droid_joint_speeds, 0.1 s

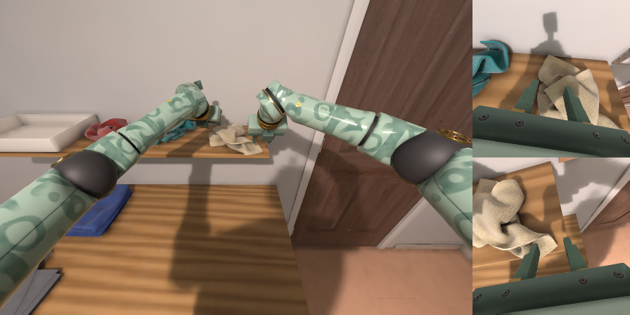R joints 94 18 -83 74 -147 93 29, 645 -91 1221, 57 0 -82, 0 -100 0, 42. L joints 84 9 -62 50 63 -69 -133, 750 94 1240, 75 -15 -64, -19 -98 0, 45. Torso joints 462. Base. Head 0 35. Camera 119 0 1516, 81 0 -58, 0 -100 0

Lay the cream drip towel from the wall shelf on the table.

[-0.01, 0.00, 0.00, -0.02, 0.01, -0.01, -0.01, 0.61, 0.01, -0.02, 0.00, -0.05, 0.00, 0.02, -0.02, 0.60, 0.000, 0.000, 0.000, 0.00, 0.00, 0.00]
